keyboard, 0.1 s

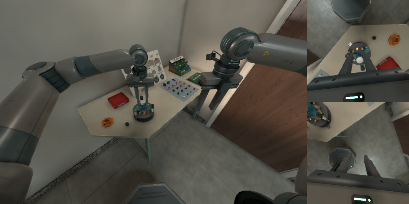R 236 345 318, 0 100 0, 100 0 6, 50. L -63 417 431, 0 100 -1, -100 0 -9, 37. Base. Camera 1352, 0 70 71, 100 0 0

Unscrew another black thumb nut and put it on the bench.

L> d13 f5 w5 e11
